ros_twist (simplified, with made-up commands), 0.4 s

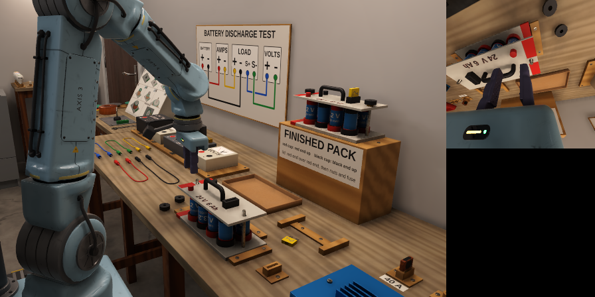R 384 158 151, 1 2 -100, 11 99 2, 31. Camera -21 -648 467, 51 81 -29, 85 -53 0

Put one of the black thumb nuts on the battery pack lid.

twist: {linear: {x: -0.057, y: 0.081, z: -0.026}, angular: {x: -0.03, y: -0.02, z: 1.80}}
gripper: {position: 0.035}
